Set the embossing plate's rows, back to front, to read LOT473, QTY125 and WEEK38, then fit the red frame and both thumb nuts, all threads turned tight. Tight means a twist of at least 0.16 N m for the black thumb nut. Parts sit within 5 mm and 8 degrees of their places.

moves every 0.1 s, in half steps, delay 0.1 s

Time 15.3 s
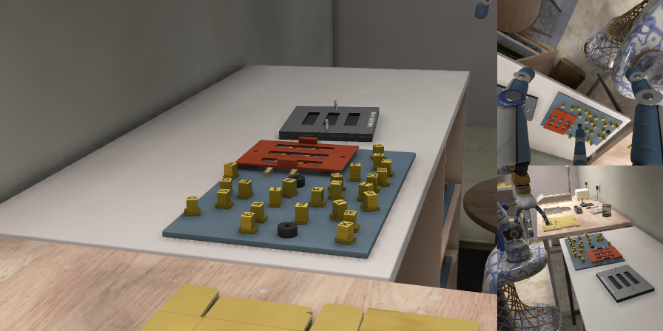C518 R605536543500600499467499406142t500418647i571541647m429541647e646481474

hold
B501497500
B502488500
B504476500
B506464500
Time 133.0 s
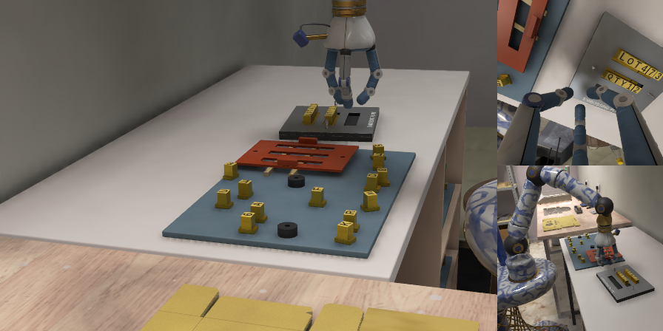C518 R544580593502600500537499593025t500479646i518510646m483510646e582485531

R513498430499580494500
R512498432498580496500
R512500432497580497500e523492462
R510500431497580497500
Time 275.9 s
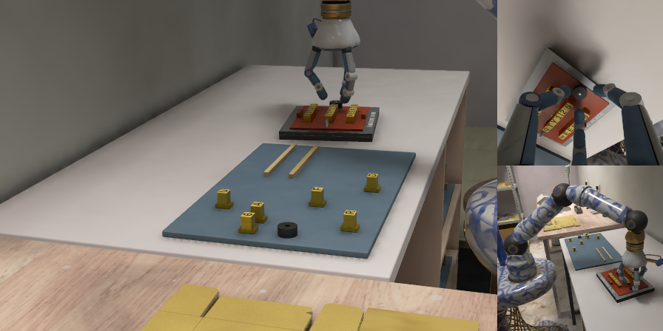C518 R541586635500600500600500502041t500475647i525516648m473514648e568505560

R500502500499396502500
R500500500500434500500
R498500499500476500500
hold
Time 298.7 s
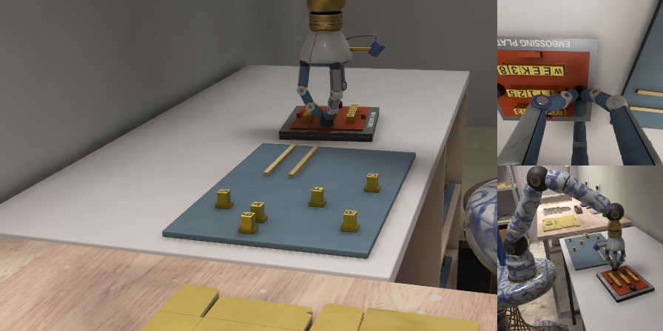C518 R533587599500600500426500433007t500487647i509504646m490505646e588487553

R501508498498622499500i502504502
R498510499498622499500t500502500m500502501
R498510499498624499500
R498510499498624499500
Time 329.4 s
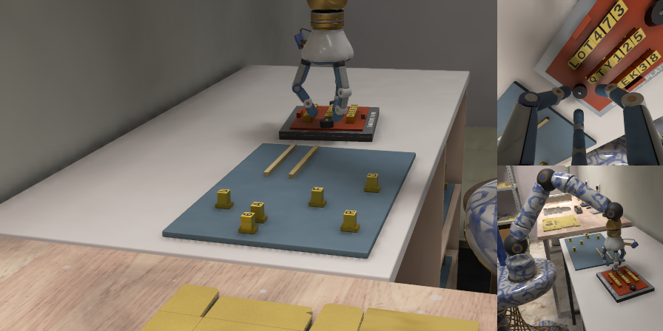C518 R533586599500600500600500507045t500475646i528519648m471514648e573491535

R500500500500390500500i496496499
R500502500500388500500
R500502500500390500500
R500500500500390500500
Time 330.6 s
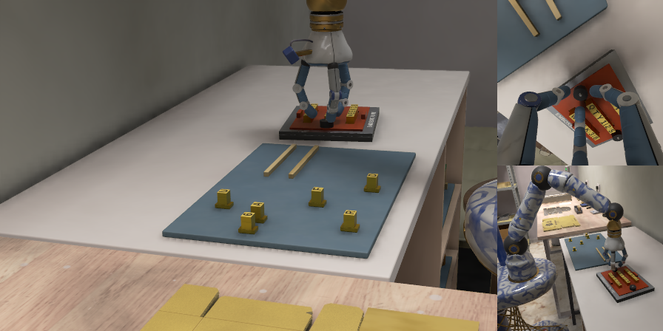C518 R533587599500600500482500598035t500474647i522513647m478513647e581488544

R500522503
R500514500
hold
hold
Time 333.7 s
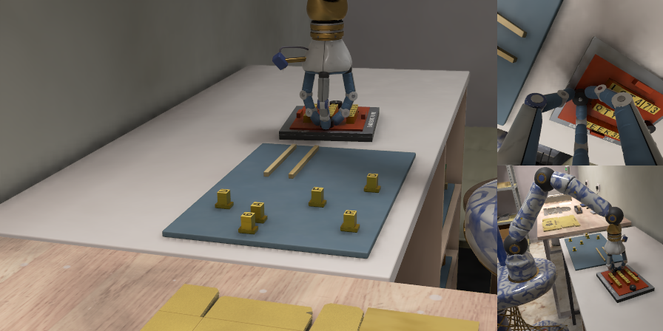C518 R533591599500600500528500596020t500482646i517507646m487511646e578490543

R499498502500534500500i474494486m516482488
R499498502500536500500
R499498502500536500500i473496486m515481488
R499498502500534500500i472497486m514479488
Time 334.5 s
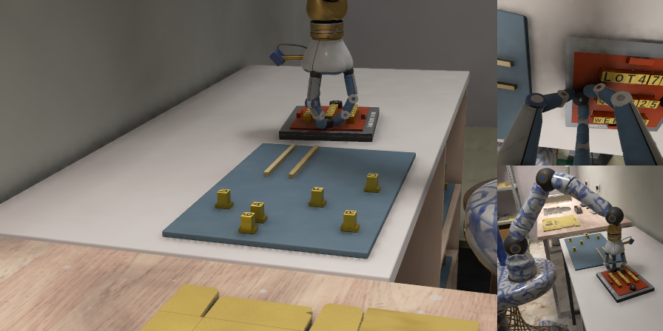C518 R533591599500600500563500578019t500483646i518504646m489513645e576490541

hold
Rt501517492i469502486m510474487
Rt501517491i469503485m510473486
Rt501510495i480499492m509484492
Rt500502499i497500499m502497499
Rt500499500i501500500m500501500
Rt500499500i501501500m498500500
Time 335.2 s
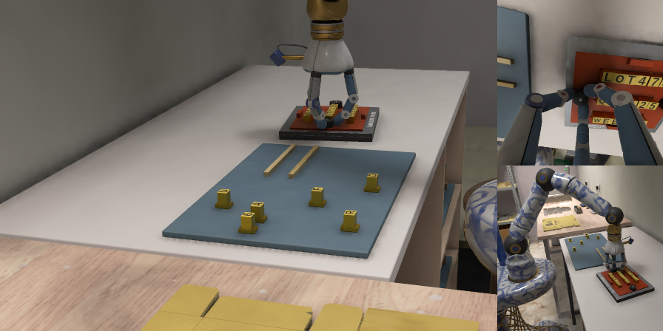C518 R533591599500600500561500580021t500482646i520504646m489514646e576490541

Rt500498500i501502500m497500500
Rt500498500i501503500m497500500
Rt500498500i502503500m497500500
Ri502503500
Rm499500500
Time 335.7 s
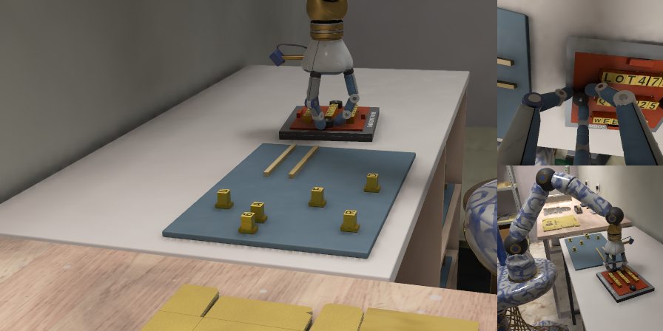C518 R533591599500600500561500579026t500479646i521506646m486515646e576490541

hold
R500498500
R500494500
R500488500i499501500m498500500
R500480500t500499500i498502501m496499501
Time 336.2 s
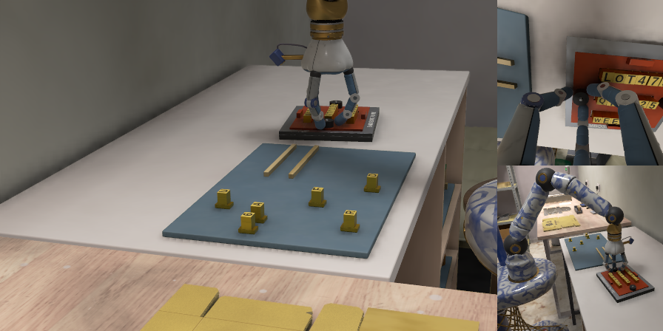C518 R533590599500600500561500579028t500478646i523507646m485515646e576490541

R500468500i498503501m496498501
R500448500i499503501m496498501
R500434500t500499500i499502500
R500430500
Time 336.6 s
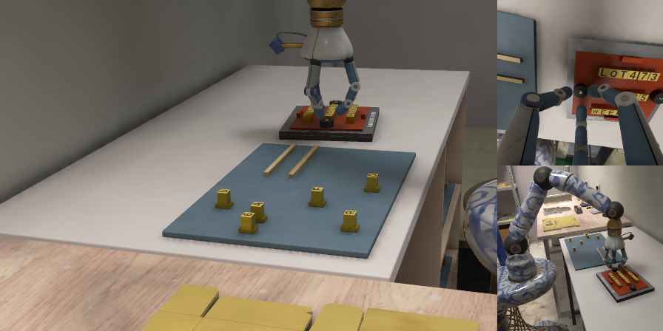C518 R533583599500600500561500579030t500477646i521510647m481513647e579488540

R499432502
R500440500
R502450501
R500462500
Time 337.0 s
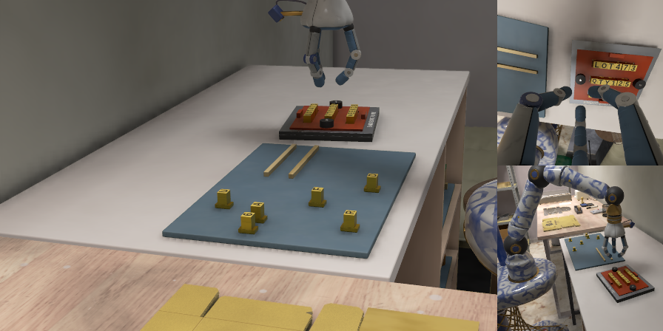C518 R533569599500600500561500579030t500477646i520511646m480512647e583485538

R500474500
R500484500
hold
R499496502
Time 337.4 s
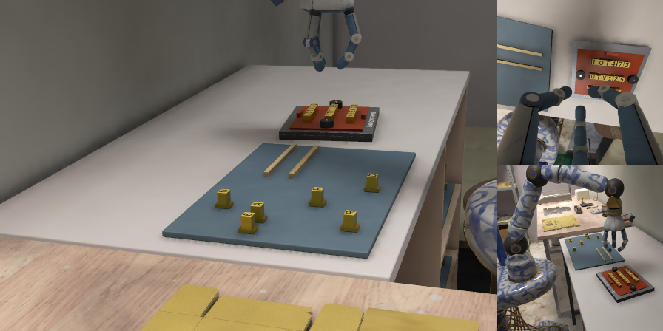C518 R533563599500600500561500579031t500477646i520511646m480512647e584485538

hold
R500500500
hold
hold
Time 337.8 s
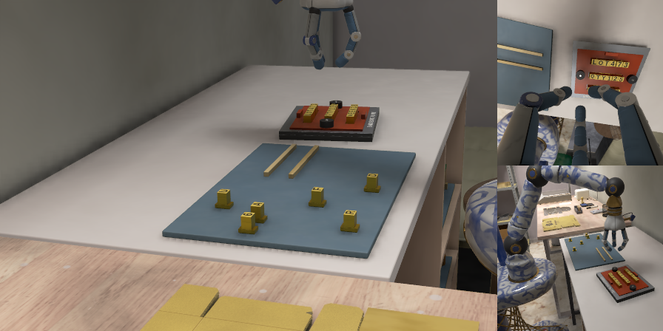C518 R533563599500600499561500579031t500477646i520511646m480512647e584485538

hold
hold
hold
hold
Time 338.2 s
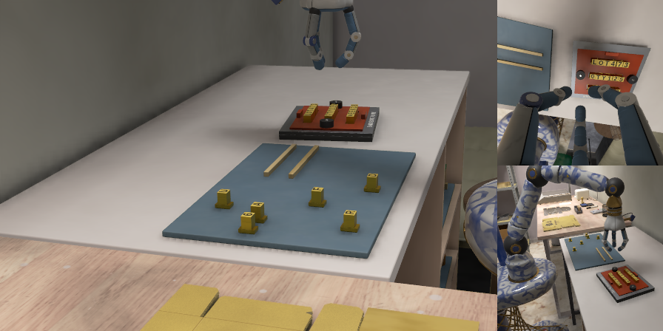C518 R533563599500600499561500579031t500477646i520511646m480512647e584485538

hold
hold
hold
hold
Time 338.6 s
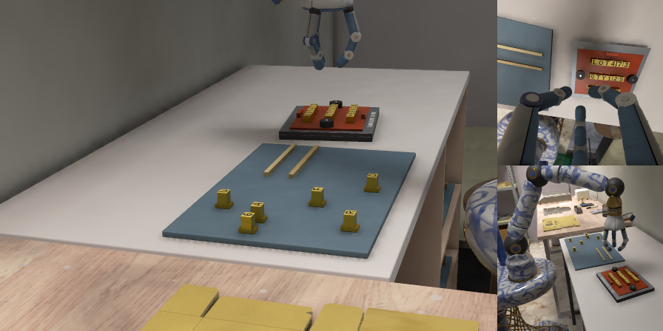C518 R533563599500600499561500579031t500477646i520511646m480512647e584485538

done
